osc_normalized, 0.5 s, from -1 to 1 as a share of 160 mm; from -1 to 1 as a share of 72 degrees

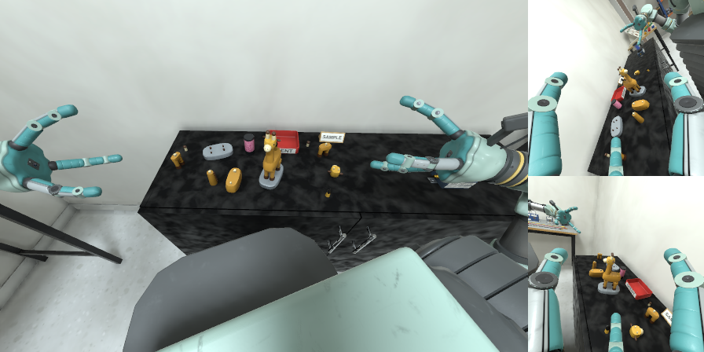R 270 -358 273, 73 68 -7, 64 -71 -29, 142, tips 0 -82 147, 71 41 147, -71 41 147. L 439 200 264, 4 -100 -7, -98 -3 -21, 142, tips 0 82 147, 71 -41 147, -71 -41 147. Base. Camera 91 -30 507, 60 -20 -77, -33 -95 0

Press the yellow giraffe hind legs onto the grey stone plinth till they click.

[0.014, 0.025, 0.005, 0.000, 0.000, 0.000, -1.00, 0.000, 0.000, 0.000, 0.000, 0.000, 0.000, 0.000, 0.000, 0.000, 0.013, 0.025, -0.010, 0.000, 0.000, 0.000, -1.00, 0.000, 0.000, 0.000, 0.000, 0.000, 0.000, 0.000, 0.000, 0.000, 0.432, 0.522, -0.168]
